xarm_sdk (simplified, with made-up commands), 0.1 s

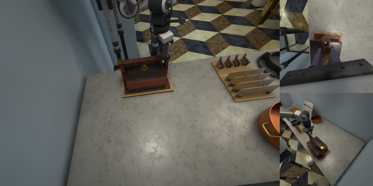R 483 172 214, -5 13 -99, 92 40 0, 27. Base. Camera 998 95 623, -56 -8 -83, 0 100 -9
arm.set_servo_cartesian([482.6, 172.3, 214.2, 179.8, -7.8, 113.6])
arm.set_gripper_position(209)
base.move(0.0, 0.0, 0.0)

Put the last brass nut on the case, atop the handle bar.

arm.set_servo_cartesian([480.2, 180.0, 214.2, 179.7, -7.8, 113.6])
arm.set_gripper_position(0)
base.move(0.0, 0.1, 0.0)
